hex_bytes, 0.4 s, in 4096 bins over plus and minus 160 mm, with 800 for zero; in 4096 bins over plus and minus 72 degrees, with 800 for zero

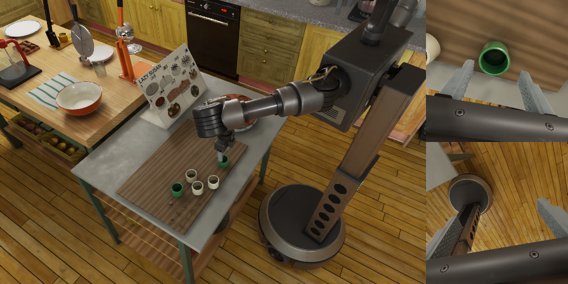R 634 637 1440, 0 100 0, 68 0 73, 110. L 52 1052 869, 1 100 0, 46 -1 89, 64. Base. Camera 1138, 0 75 67, 100 0 0

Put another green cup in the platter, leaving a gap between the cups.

8008008008008008000007FE7DA8818008008006A5800800800
